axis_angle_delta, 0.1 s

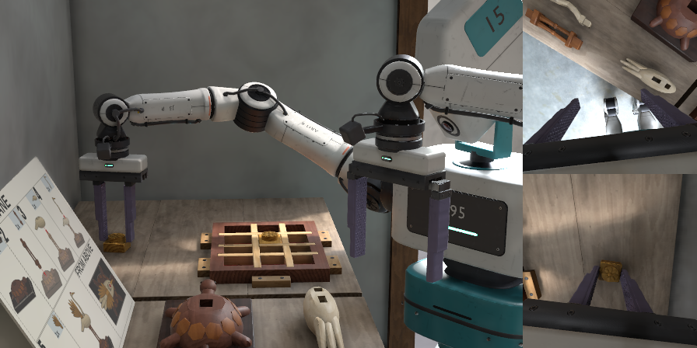R 447 -607 812, 0 -1 -100, 61 -79 0, 45. L 429 98 936, 0 0 -100, 0 -100 0, 128. Base. Camera 1332 816 1342, -65 -72 -24, -74 67 -1

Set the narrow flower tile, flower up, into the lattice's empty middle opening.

right position: 0.0 0.0 0.0; gripper: 0.5
left position: 0.0 0.0 0.0
base: 0.0 0.0 0.0
